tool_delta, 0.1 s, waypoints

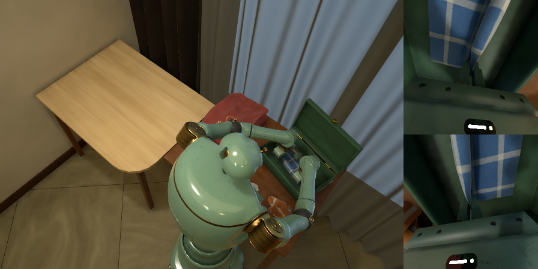R 540 1575 715, 2 100 2, 83 -3 55, 5. L 462 1578 860, 3 100 3, -83 4 -56, 7. Base. Camera 1615, 1 84 54, 100 -2 0

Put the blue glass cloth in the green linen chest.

R500499500500500500509 L499501500499501500507 B500500500
